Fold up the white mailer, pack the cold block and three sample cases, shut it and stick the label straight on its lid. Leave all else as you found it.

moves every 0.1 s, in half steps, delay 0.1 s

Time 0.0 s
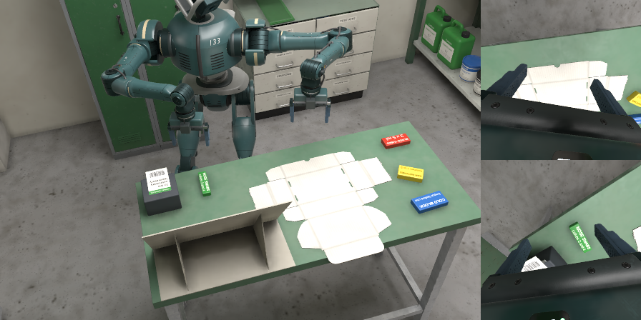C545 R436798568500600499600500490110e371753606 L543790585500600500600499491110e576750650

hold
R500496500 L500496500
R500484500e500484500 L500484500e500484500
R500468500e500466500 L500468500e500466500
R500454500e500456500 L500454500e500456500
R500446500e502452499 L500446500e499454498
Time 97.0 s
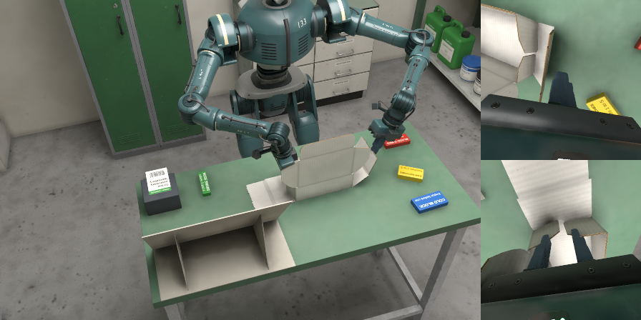C545 R519814537512599506473497596037e443753562 L598810560467594491591534525000e643748633

hold
L490506496
L477510492
L468510491
L466504490501500497510
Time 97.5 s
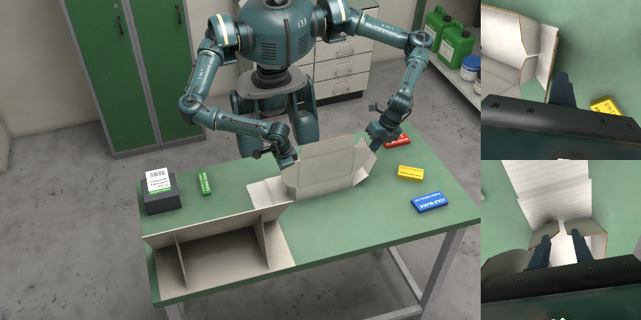C545 R519814537512599506473497596037e443753562 L595811559468594491591534524000e643748632

L461494488503500490500
L460486486506500483535
L461482488507500475500
L463482489509500468540
L463488489510500466532
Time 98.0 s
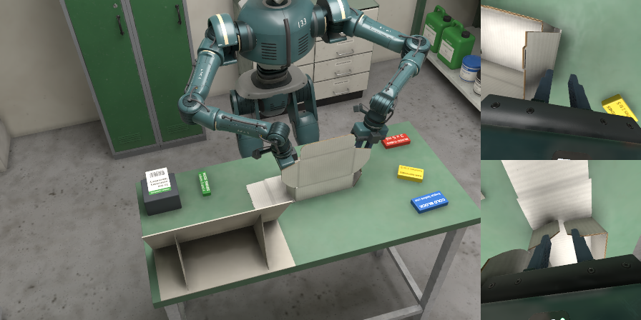C545 R519814537512599506473497596037e443753562 L584807556485599495595516526037e635746619

L463496489510500470529
L461506490505502481500
L459516488503502492508
R497526508 L459526488e470506473
L463534489
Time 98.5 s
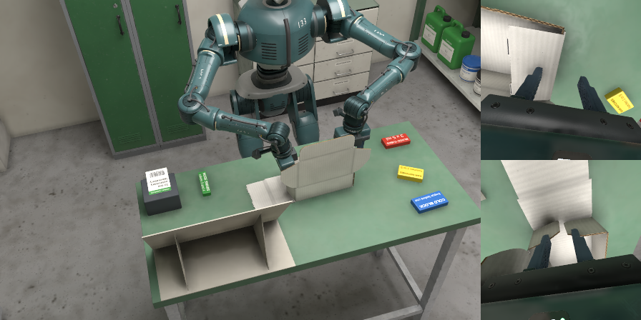C545 R519814537512599506474497596037e443753562 L574809554501600500596499526062e624745607

L473536491
L483536494
L492526497
hold
L502508499500500500500
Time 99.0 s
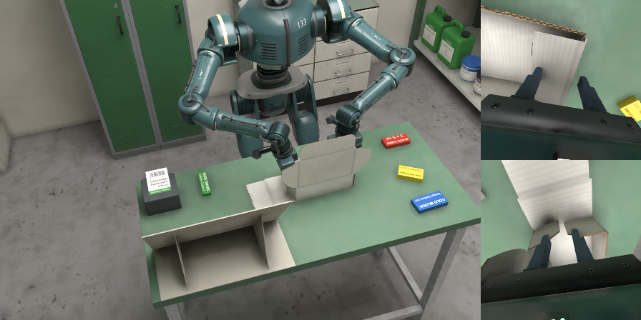C545 R519814537513599506473498596037e443753562 L570815553500600500597500526062e621747605

hold
L502506499
R492528507507500506477
R492534507
R493540509
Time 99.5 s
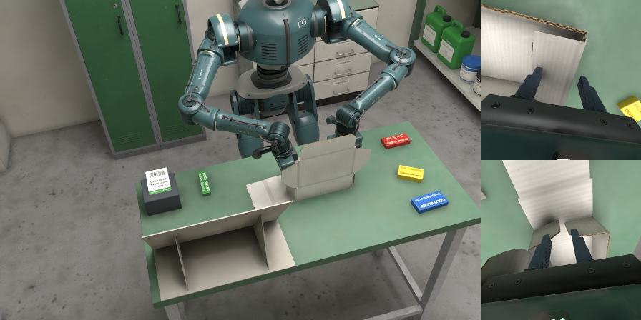C545 R519814537512599505474498596031e443753562 L570815553500600500596500526062e621747605

R493542514
hold
hold
R491536514522498511503
R490530513534498515521
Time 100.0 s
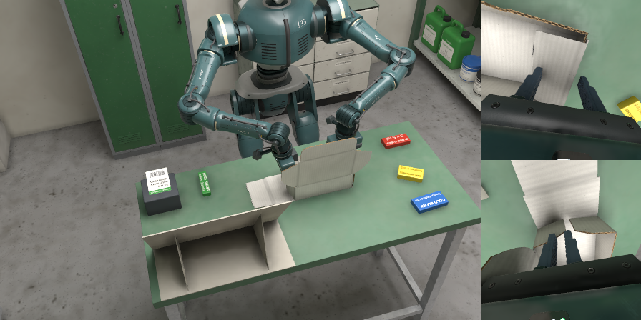C545 R520814536513599505474498597015e443753562 L570815553500600500597500526062e621747605

R492526512537500513500
R492524507530500512513e535506495
R491526506516500509500e514502499
R490528508500502504500
R490530508487502501500
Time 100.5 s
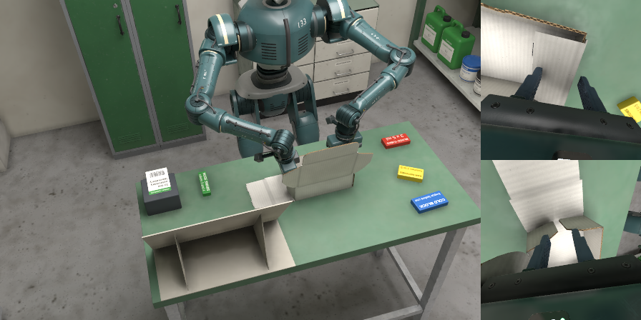C545 R519813538508597522474481595039e448753560 L570815553500600500597500526063e621748605

R491530510482500498500
R491528510489500500500
R493526509499500503497
R493526509496500501500
R492528507488500498500
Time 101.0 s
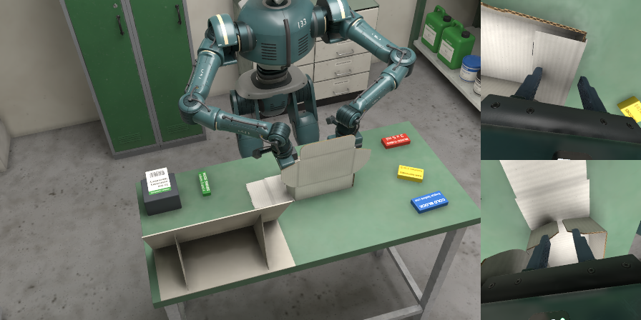C545 R519814538512599507473496596036e443753562 L570815553500600500597500526063e621748605

R493530509484500498500
R495530509484500498500
R496530510491500499500
hold
hold
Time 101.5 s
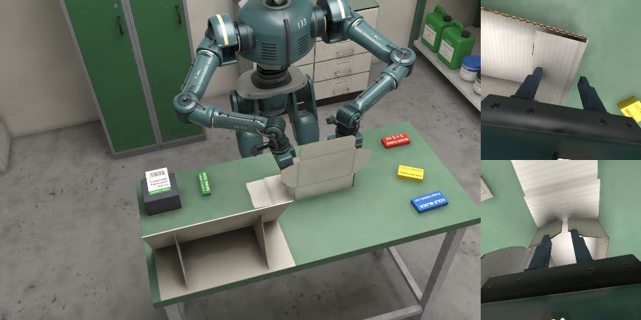C545 R519814538516599493474511596035e439753563 L570815553500600500597500526062e621748605

L500514485493500499496
L502524473483500496488
L508528471475500493500
L513526473468500491489
L518524476464498491500
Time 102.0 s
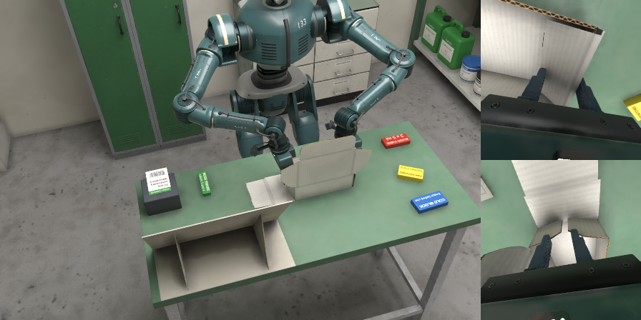C545 R519814538516599493474511596035e439753563 L571819548504599486597500526047e621749605

L518522480463498489486
L516516487463500489500
L518514491464500491483
L519514493466500490500e516512519
L522518496470498488490e510514515
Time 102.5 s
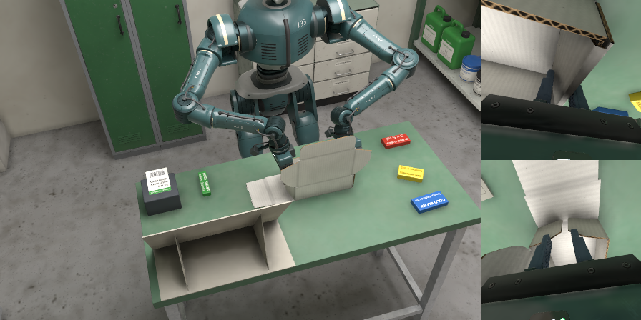C545 R519814538516599493474511596035e439753563 L575822545512586451597501525019e627752611

L519524494477498490491
L516528496486496493500
L513528495495496493495
hold
hold
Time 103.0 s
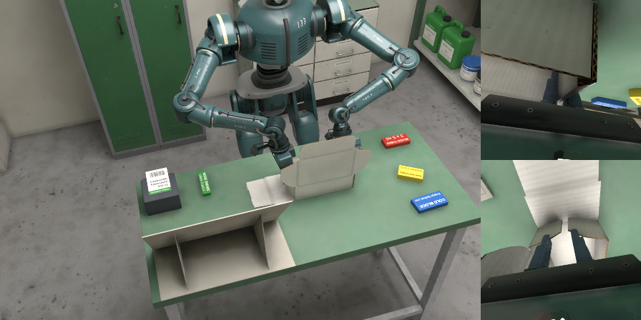C545 R519814538516599493474511596035e439753563 L576822544515578439597501525011e628755613

hold
L509530496
L509538496
L510542498
R497528510 L508542499
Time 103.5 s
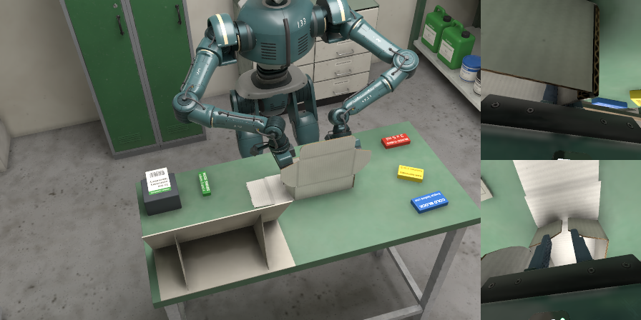C545 R519814538516599493474511596035e439753563 L576824544516577439597500525011e627756613

hold
L509540501
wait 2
L508542499
L508544499
L508546499
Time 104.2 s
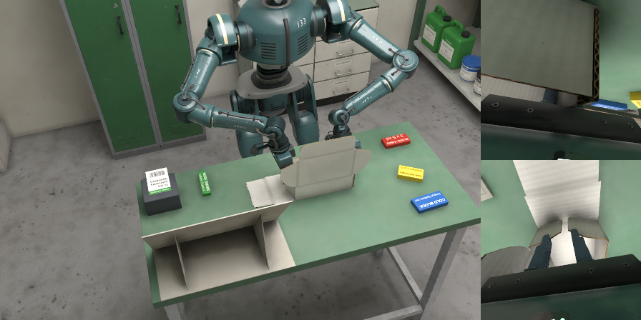C545 R519814538516599493474511596035e439753563 L576824544515578439597501525010e627756613

L508548499
L508548499
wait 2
L510544498502498499503
L510542498
hold
L509538496499498496495
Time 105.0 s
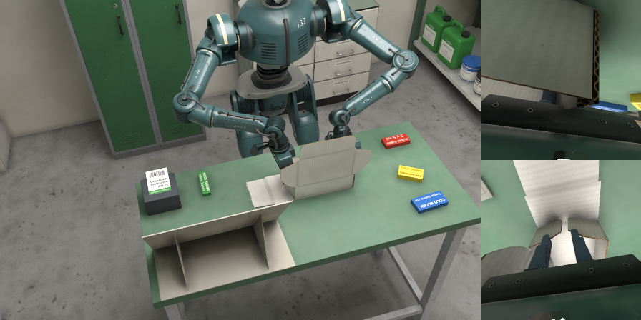C545 R519814538516599493474511596035e439753563 L576825544514580441597501525013e627756613

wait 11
L509540496
L509544496
L509546496
hold
hold
L509544496497498497503
L509540496
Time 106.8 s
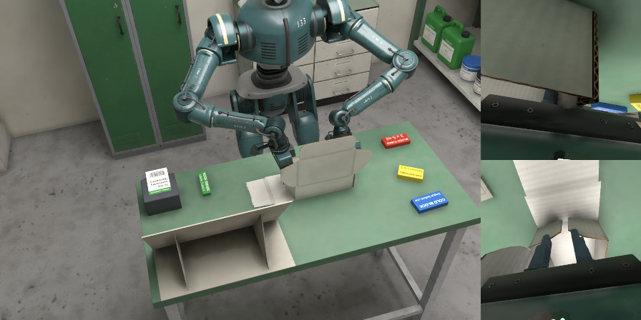C545 R518814538516599493474511596035e439753563 L576825544514580442597501525010e627756613

hold
L510538494494498496495
hold
hold
hold
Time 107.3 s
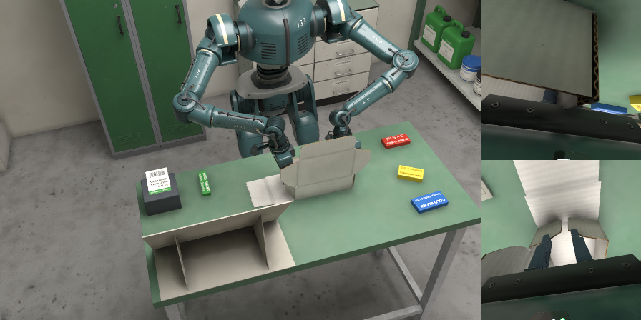C545 R518814538516599493474511596035e439753563 L576826545514581443597501525010e627756613

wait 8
L510542494
L510546494
hold
hold
hold
L510544494494498496503
L510542494
hold
L510540494492498497496
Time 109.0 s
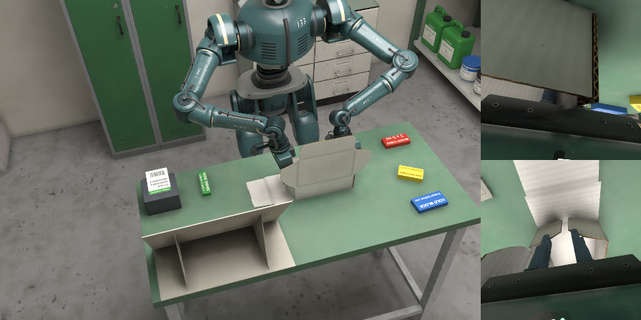C545 R518814538516599493474511596035e439753563 L576826545514581443597501525013e627756613

hold
L511540496493498494500
hold
L510540494494498496497
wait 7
L510532494e493514499
L509524494e496510500
L509516494e498506501
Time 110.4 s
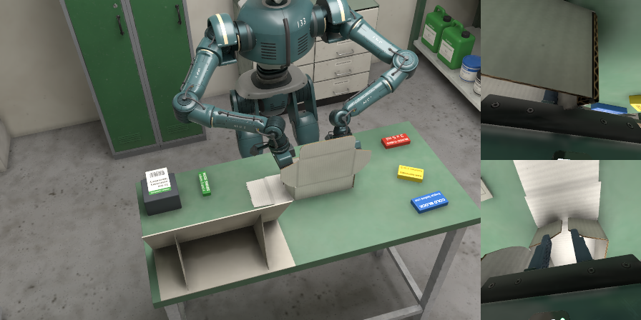C545 R518814538515599493474511596035e439753563 L576826545514581443597501525010e627756613

L509506494
L509498494
L506492493
L506490493492498497500
hold
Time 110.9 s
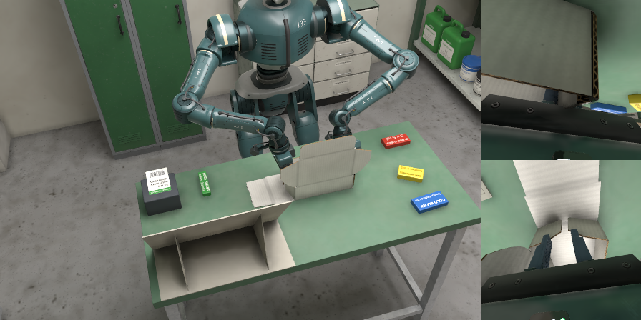C545 R518815538515599494474510596035e438753563 L576825545515581443597500525009e627755613

L505494491
hold
hold
L504502490
L505510491
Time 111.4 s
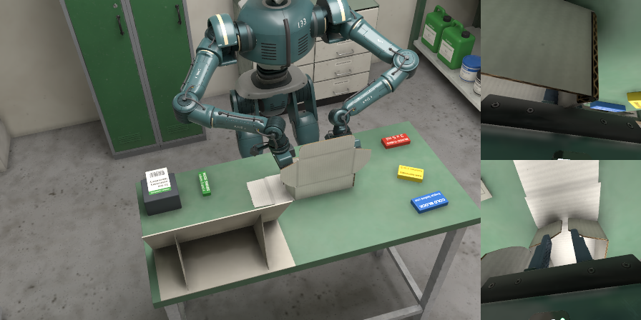C545 R518815538515599494474510596035e438753563 L576825545516581444597499526009e627755612

L505514491
L505516491
L505524491
L505530491
L505536491
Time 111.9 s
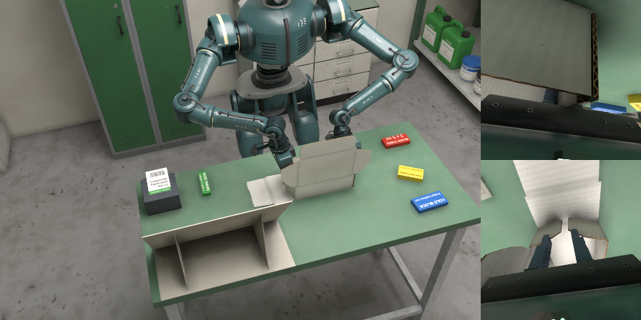C545 R519814538516599493474511596035e439753563 L576826545515581443597500525009e627756613

L505540491
hold
hold
hold
R497510508509500505495 L505536491
R496490506513500506465 L505532491
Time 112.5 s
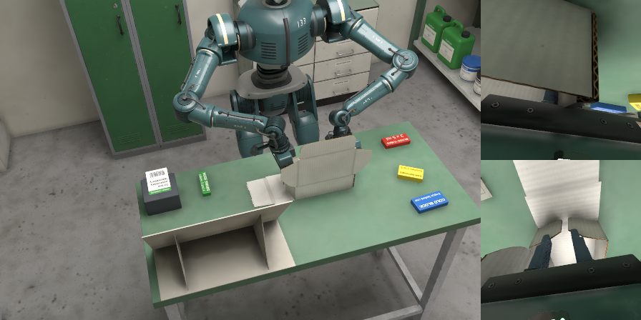C545 R518814538515599493474511596035e439753563 L576826545515581443597500525009e627756613

R494470500513506506500 L505528491
R488454492511516506500 L505524491
R480466488509526505500
R473484487507534506500
R471498486504536505500
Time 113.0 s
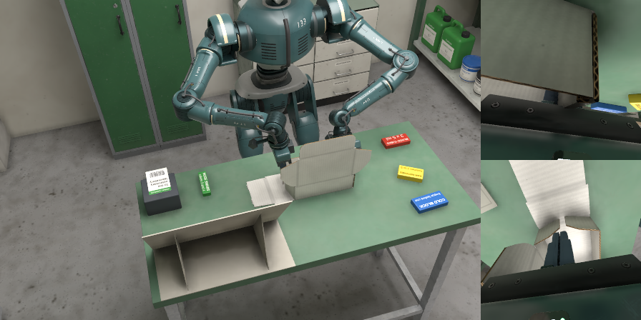C545 R516807538511599501484501599000e439749562 L576826545515581443597500525009e627756613

R471502486502536506500e484490504
R471504488502536506500
R471504488502536506500
R471504488502536506500
R471504488502536506500
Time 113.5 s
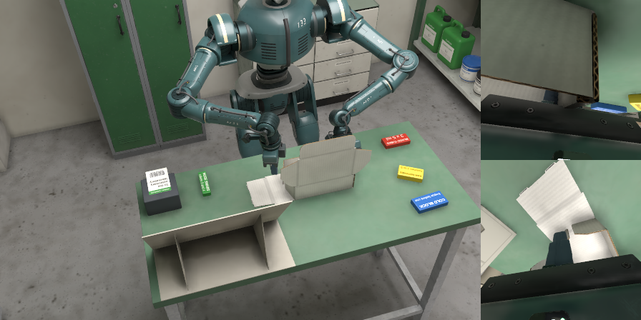C545 R507806536506600500518499598000e434748564 L576826545515581443597500525009e627756613

R472506490502536506500
R470508488501538504500
R471508488501538504500
R471510488501536504500
R471512488501536504500
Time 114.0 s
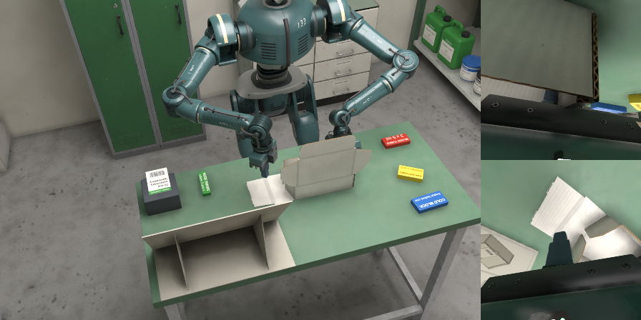C545 R499807534503600500551499586000e430748566 L576826545515581443597500525009e627756613

R471514488501536504500
R471516488501536502500
R471516488501536502500e484500509
R473518487501538502500e484498509
R473518487500538500500
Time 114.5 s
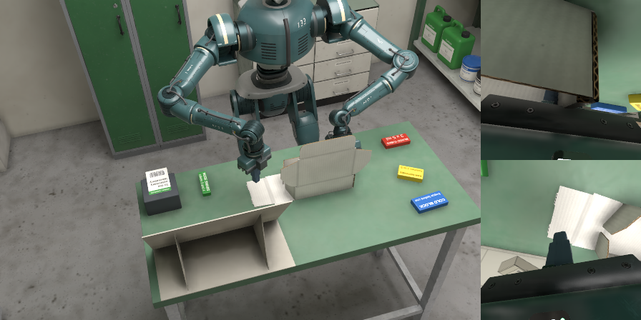C545 R491810531500600500579500562000e426749568 L576826545515581443597500525009e627756613

R472520490502536499500
R472520490502536499500
R474520489500536500500
R478518489500532500500
R486512491500520500500
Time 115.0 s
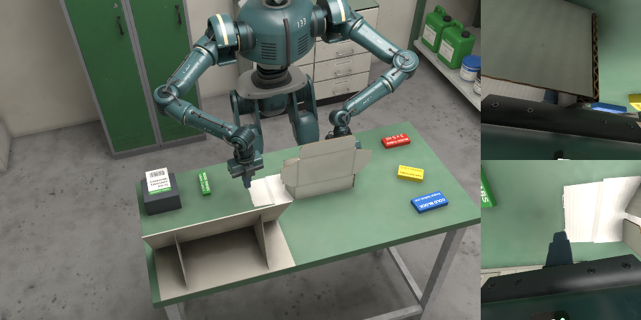C545 R484814529500600500594500535000e422750571 L576826545515581443597500525009e627756613

hold
hold
hold
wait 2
R504502499
hold
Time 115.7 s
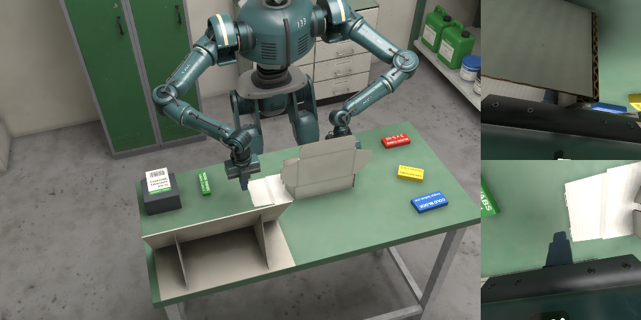C545 R482816528500600499596500527000e421750571 L576826545515581443597500525009e627756613

R503504497
hold
hold
R501520502503496512500
R501538504503492523500
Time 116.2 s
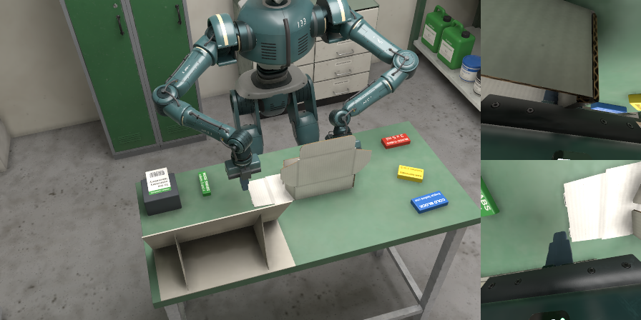C545 R482817528497600500596503528000e423751570 L576826545515581443597500525009e627756613

R501546504503492525500
R501544504503492523500
R501540502501496514500
R500534500500498506500
R499528498
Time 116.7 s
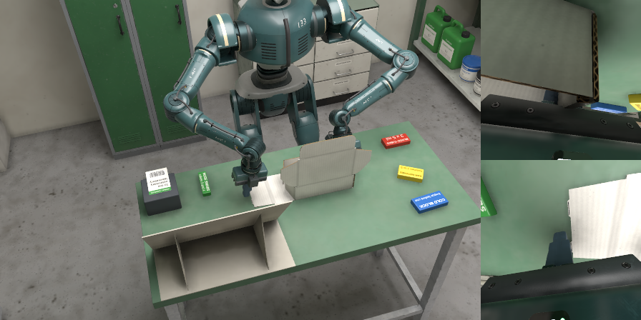C545 R482827530481598501593517533000e430755567 L576826545515581443597500525009e627756613

R503524497e506502498
R510516498
R518514502
R525514503
R532514504
